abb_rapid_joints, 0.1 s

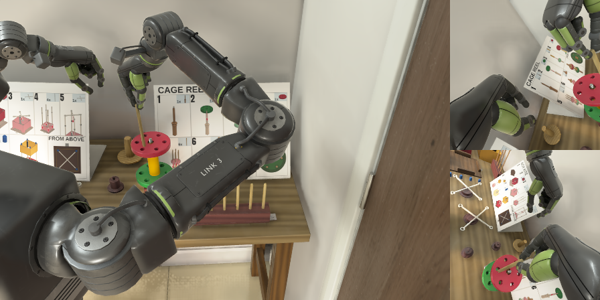R joints 101 29 -74 95 103 -73 -1, 454 -3 357, -1 -1 -100, 33 94 -1, 0, tips 15 37 125, 16 55 126, 6 44 67, -10 41 60, -22 40 54. L joints 73 49 -43 119 65 -79 32, 499 152 348, 26 -14 -96, -85 44 -29, 7, tips 15 -31 125, 15 -62 125, 6 -44 74, -10 -40 66, -21 -39 60. Torso joints 370. Base. Camera -232 -503 836, 74 30 -60, 38 -93 1
T_ROB_R: MoveAbsJ [101.3,29.1,-74.1,95.4,103.0,-73.4,-0.6], vmax, fine, tool0;
T_ROB_R: g_MoveTo 0.0;
T_ROB_R: Set_thumb [14.8,36.9,124.5];
T_ROB_R: Set_index [16.1,55.2,125.9];
T_ROB_R: Set_middle [6.2,43.9,66.9];
T_ROB_R: Set_ring [-9.7,40.6,59.5];
T_ROB_R: Set_little [-21.5,40.0,54.2];
T_ROB_L: MoveAbsJ [72.7,49.3,-43.3,118.9,64.8,-79.4,32.1], vmax, fine, tool0;
T_ROB_L: g_MoveTo 6.9;
T_ROB_L: Set_thumb [15.1,-30.7,124.5];
T_ROB_L: Set_index [15.4,-61.6,125.3];
T_ROB_L: Set_middle [6.1,-43.6,74.3];
T_ROB_L: Set_ring [-9.7,-40.2,66.1];
T_ROB_L: Set_little [-21.2,-39.4,59.9];
Set_torso [370.0];
Set_base [0.0,0.0,0.0];

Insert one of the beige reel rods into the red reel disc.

T_ROB_R: MoveAbsJ [100.5,28.8,-74.6,95.9,102.1,-72.5,-0.2], vmax, fine, tool0;
T_ROB_R: g_MoveTo 0.4;
T_ROB_R: Set_thumb [15.9,44.6,122.3];
T_ROB_R: Set_index [17.3,47.7,123.5];
T_ROB_R: Set_middle [6.2,43.8,67.1];
T_ROB_R: Set_ring [-9.8,40.7,59.2];
T_ROB_R: Set_little [-21.2,40.1,54.3];
T_ROB_L: g_MoveTo 7.0;
T_ROB_L: Set_thumb [15.2,-30.8,124.5];
T_ROB_L: Set_index [14.9,-61.9,125.2];
T_ROB_L: Set_middle [6.1,-43.5,74.3];
T_ROB_L: Set_little [-21.0,-39.4,60.1];
Set_base [-0.1,-0.1,0.0];
